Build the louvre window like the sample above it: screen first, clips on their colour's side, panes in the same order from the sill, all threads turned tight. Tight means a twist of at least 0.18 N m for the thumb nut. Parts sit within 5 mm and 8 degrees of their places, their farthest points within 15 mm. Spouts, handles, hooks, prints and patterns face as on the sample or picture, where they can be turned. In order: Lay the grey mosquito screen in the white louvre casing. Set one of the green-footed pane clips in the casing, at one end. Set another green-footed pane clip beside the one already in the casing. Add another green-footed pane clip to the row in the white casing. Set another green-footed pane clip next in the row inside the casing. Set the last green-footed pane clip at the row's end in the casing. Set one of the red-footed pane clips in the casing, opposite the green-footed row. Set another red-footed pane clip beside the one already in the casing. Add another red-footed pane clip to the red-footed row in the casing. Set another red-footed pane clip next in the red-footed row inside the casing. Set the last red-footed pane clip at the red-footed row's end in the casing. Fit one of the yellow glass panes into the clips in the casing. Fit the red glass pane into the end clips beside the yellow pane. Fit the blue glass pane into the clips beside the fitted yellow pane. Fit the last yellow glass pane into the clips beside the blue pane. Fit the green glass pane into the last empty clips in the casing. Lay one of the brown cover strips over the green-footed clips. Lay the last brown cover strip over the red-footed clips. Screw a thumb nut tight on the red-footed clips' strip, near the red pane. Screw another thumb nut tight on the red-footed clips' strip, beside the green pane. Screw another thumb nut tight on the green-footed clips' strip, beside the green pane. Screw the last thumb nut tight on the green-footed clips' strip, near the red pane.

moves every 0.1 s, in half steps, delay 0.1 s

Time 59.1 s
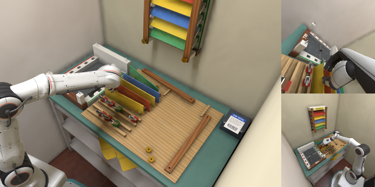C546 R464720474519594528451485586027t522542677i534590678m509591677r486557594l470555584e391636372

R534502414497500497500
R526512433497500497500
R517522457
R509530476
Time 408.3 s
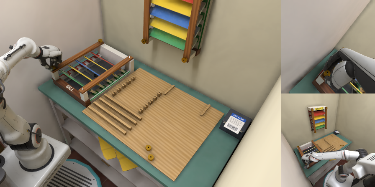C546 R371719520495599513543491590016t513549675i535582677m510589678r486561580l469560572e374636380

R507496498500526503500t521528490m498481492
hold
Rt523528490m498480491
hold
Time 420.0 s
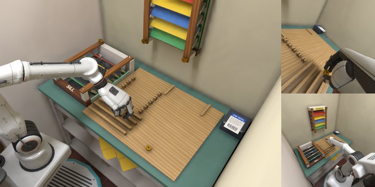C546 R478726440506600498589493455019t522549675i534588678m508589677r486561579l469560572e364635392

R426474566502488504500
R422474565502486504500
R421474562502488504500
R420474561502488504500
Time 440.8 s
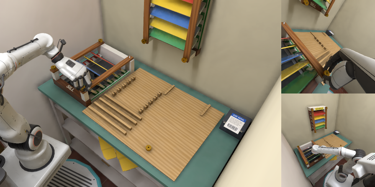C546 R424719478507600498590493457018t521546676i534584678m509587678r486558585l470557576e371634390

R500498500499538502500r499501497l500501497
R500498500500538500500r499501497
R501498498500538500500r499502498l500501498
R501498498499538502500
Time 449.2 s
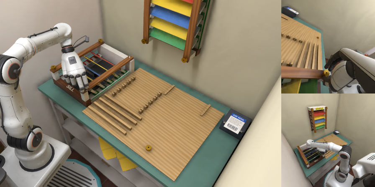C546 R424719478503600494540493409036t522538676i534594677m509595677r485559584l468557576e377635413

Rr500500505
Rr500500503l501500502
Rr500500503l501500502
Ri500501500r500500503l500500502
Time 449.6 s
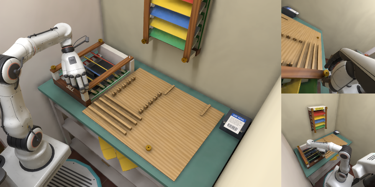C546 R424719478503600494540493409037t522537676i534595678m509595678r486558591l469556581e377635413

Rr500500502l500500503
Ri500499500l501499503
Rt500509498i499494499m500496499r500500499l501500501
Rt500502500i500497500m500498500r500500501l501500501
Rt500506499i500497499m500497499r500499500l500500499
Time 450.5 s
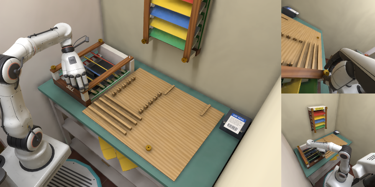C546 R424719478503600494540493409024t522545675i533589677m509590677r486557592l470556583e377635413

R503498497500494500500t499494502m500502501
R503498497500480500500i500505501
R501498496502470501500t500498501i500501500
R501498496502468501500t501501500
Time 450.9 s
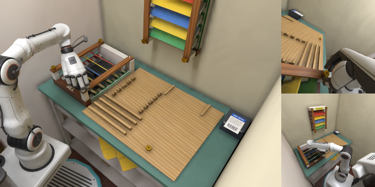C546 R424719478503600494549494413033t521539677i534593678m509592678r486557594l469556584e376635411

R501498496500470500500i500499500
R503498497501470498500t500501500
R503496497503468500500
R503496497502468501500
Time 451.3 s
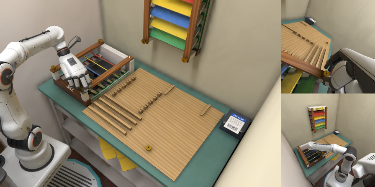C546 R425718477504600497571495430031t521540677i534592678m509592678r486557594l469556584e373634401

R503496497500470500500
R500498497501470498500
R507498501503476500500t500502499
R520498511
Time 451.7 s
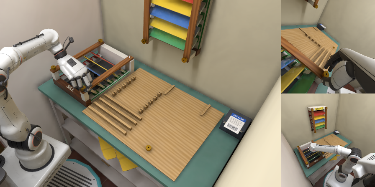C546 R426718477505600498584495447032t521539677i534592678m509592678r486557594l469556584e372634393

R530498511500498500500
R536500503t501504499
R534498489t501506499
R530500476t501507499
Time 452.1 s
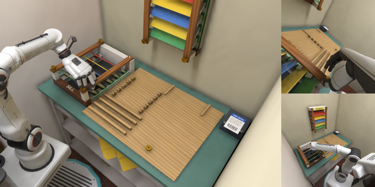C546 R431718479504600498585495448035t522537677i534592678m509592678r486557594l469556584e372634396

R518500465t499508499
R504500460
R490500461t492505499
R475498467t490501500
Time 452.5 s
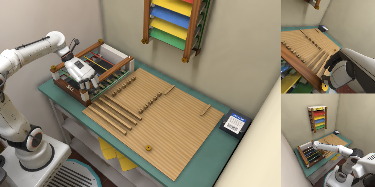C546 R434718472505600499585495447025t524546676i534592678m509592678r486557594l469556584e370635389

R467500481t494498500
R464500497t495494501
R467500512t498494501
R474500523t500492501
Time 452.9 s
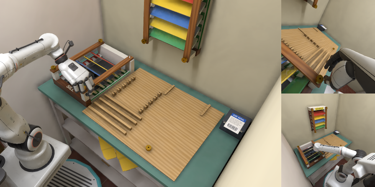C546 R428718469505600499585495448026t517546676i534592678m509592678r486557594l469556584e369635386

R486500530t502494501
R498500534t504495501
R500502528500492500500t505494501i500503500m500504500
R496502517500478500500t505495500
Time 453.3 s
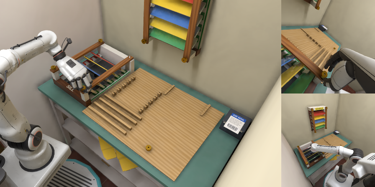C546 R425718476505600498585494448034t518538677i534592678m509592678r486557594l469556584e371634391

R493502505500468500500t503498500
R496500499501464498500t500501500
R498500499501462498500t500503500
R500498497501462498500
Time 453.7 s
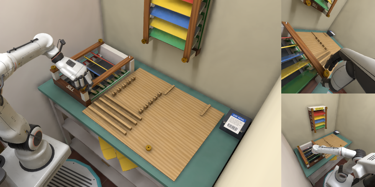C546 R424719478506600499595493470039t522536677i534595678m509596678r486557594l469556584e370635386

R500498497501472498500
hold
R500500500500498500500
hold
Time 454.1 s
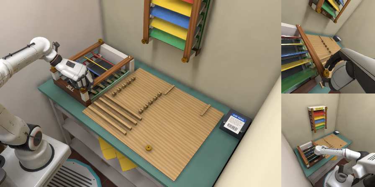C546 R424719477507600500599493486038t522537677i534595678m509596678r486557594l469556584e369637378

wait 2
Rt500502500m500499500l501500500
R501500498t500509498i499496499m500496499r500500499l501500499
Rt500503500i500498500m500497500r500500501l501500500
Rt500507498i500496499m500496498r500500499l500500499
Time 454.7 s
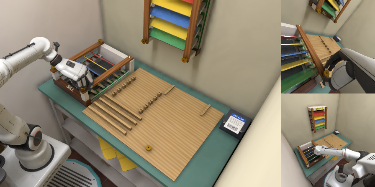C546 R424719477507600500599493486030t522542676i533593677m509594678r486557593l470556584e369637378

Rt501514496i499493498m500493497r500500496l500500497
Rt502525492i498488497m499488496l501500496
Rt503532489i498486496m499487495r500500496l501501496
Rt503531489r500500496l501501496
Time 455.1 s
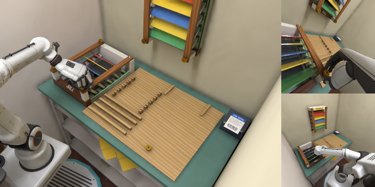C546 R424719478507600500599493486020t522547675i533588676m508588676r486557590l470556581e369637378

R504498498500502500500t503532488i499486496m500487495r500501496
R504498498500516500500r500501496l500501497
R504498498500530500500r500501496l500501497
R503498500500538500500r500501496l500501497
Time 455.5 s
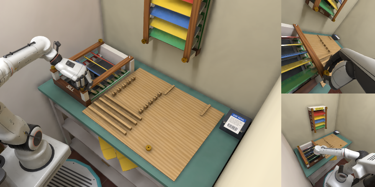C546 R424719478507600499597493475019t522547675i534586677m509588676r486558584l470558576e370636382

R503498500500540500500
R503500500500538500500i497488496r500501497l500501498
R504500498499538502500
R503498497499540502500r499502498l500501498
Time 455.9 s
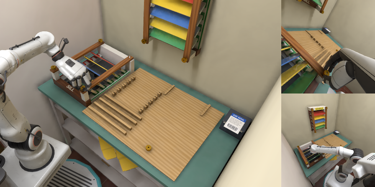C546 R424719478507600498587493451019t521547675i533586677m509588676r486558581l469559573e371634390

R503498497499540502500
R503500497500538500500
R503498497500540500500
R501498496499540502500
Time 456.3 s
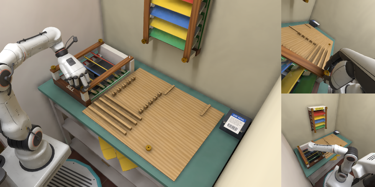C546 R424719478506600496569493428019t520547675i533586677m509588676r486560580l469559572e373634401

R501500496499538502500
R501498496500538500500t506532487r500501499
R501498496500538500500
R498498496499524502500
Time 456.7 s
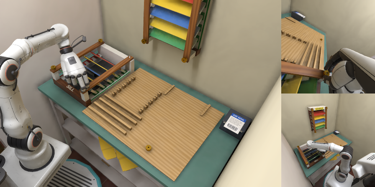C546 R424719478505600495546493411019t520547675i533585677m509588676r486560579l469559572e376635410

R498498496
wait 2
Rt504516495i499494498m499492497
Rt499500500i500499500m500499500
Rt500499500i500501500m500501500
Rt500499500i500502500m500502500
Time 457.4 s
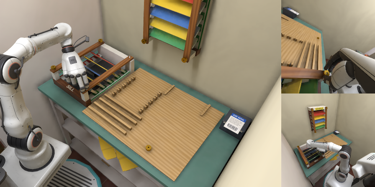C546 R424719478504600494540493409021t519545676i533586677m509589677r486561579l469559572e377635413

Rt500499500i500503500m500502500
R500500497i500503500m500503500
Rt501494500i500507501m500504501r500500504l501498505
Rt501493500r500498505l500498504
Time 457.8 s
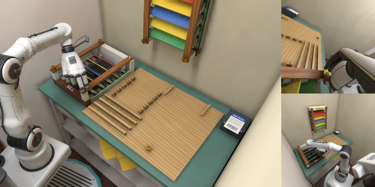C546 R424719478503600494540493409026t520544676i533589677m509591677r486561579l469559572e377635413

Rm500502501r500497509l501497508
Rm500501500r500499506l501499504
Rt501500501m500501500r500500505
Rr500500503l500500502
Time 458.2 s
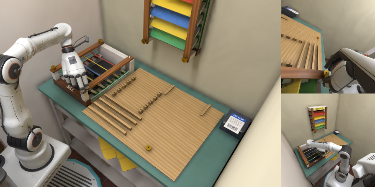C546 R424719478503600494540493409037t521537676i533595678m509595678r486558588l469556579e377635413

Rr500500503
Rr500500503l500500502
Rl501500502
R501498498500492500500r500499502l501500502
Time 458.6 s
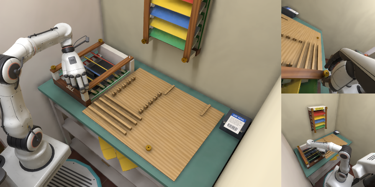C546 R424719478503600494540493409037t521537677i533595678m509595678r486558592l469556582e377635413

R500498497500478500500l501500502
R498500499500470500500r500499501
R498500499500468500500l500499501
R500498497500468500500
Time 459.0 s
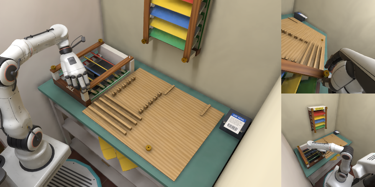C546 R424719478504600494558493419037t521537677i533595678m509595678r486557594l470556584e375635408

R500498497503468500500
R498498499503466500500
R500498497500468500500
R501498498500468500500
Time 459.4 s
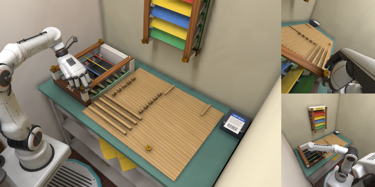C546 R424719478505600496576493436037t521537677i533595678m509595678r486557594l469555584e373634399

R500498497501466498500
R500498497501468498500
R500498497500468500500
R501500498500466500500
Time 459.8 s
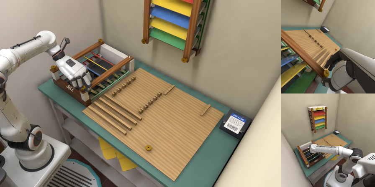C546 R424719477506600497590493457037t521537677i533595678m509595678r486557594l469555584e371635390

R501500498501466498500
R500498497501468498500
R498498499502468501500
R498498499502476501500
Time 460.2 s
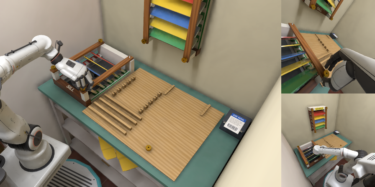C546 R424719477507600499597493479037t521537677i533595678m509595678r486557594l469555584e370636382

hold
R501500498501498498500
hold
R501498498500500500500
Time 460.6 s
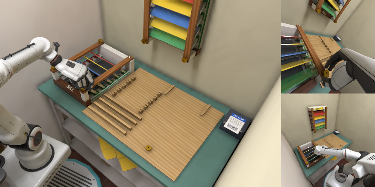C546 R424719477507600500599493487037t521537677i533595678m509595678r486557594l469555584e369637377

hold
hold
R502500501t500502499
R500500503t500509498i500497499m500497499r500500498l501501499
Rt500502500i500499500m500498500r499500500l501500500
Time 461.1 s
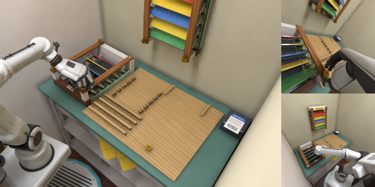C546 R424719477507600500599493487036t521538677i533595678m509595678r486557594l469555584e369637377

Rt500502501i500497501m500496501r500500501
Rt500496501m500497501r500500501l500500501
Ri500496500m500495500
Ri500493500m500494500
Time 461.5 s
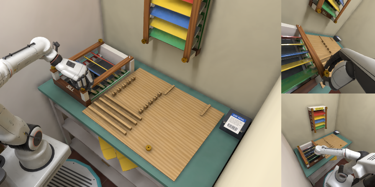C546 R424719478507600500599493487030t521541677i533592678m509591678r486557594l470555584e369637378

Rm500495500
Ri500494500m500499500
Rt500505499i500497499m500497499
Rt501518496i499491497m499491496r500501497l500500497
